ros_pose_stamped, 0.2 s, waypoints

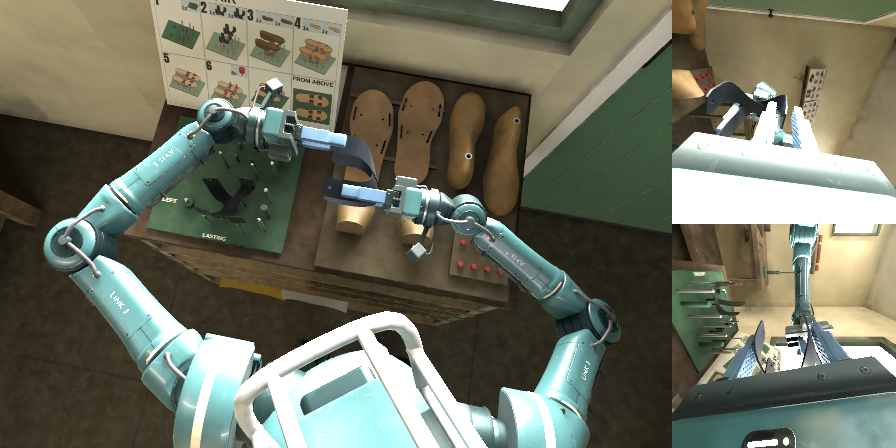R 412 94 1123, -1 100 0, -23 0 97, 72. L 477 125 1184, 0 -100 0, -15 0 99, 23. Base. Camera 137 66 1951, 25 5 -97, 19 -98 0
right_pose: {position: {x: 0.4124, y: 0.0937, z: 1.1228}, orientation: {x: -0.084, y: 0.703, z: 0.702, w: 0.078}}
right_gripper: {position: 0.0719}
left_pose: {position: {x: 0.4773, y: 0.1252, z: 1.1836}, orientation: {x: 0.706, y: -0.051, z: 0.054, w: 0.704}}
left_gripper: {position: 0.0227}
base: {forward: 0.0000, left: 0.0000, turn_left: 0.000}

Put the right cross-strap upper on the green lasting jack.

right_pose: {position: {x: 0.4123, y: 0.0937, z: 1.1231}, orientation: {x: -0.084, y: 0.703, z: 0.702, w: 0.078}}
right_gripper: {position: 0.0620}
left_pose: {position: {x: 0.4775, y: 0.1191, z: 1.1836}, orientation: {x: 0.706, y: -0.051, z: 0.055, w: 0.704}}
base: {forward: 0.0002, left: -0.0005, turn_left: 0.000}
